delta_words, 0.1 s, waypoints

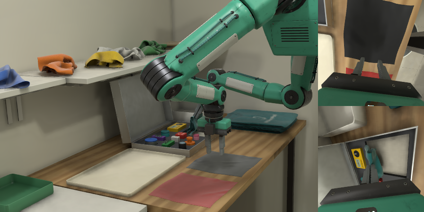R 153 491 2012, -43 87 22, 77 49 -42, 2. L 182 511 1542, 3 100 7, 85 1 -53, 40. Base. Camera 585, -1 21 98, 100 4 0

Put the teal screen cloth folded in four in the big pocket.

R right 7 down 7 near 3 tipaway 0 close 2 L left 1 tipaway 0 B500500500
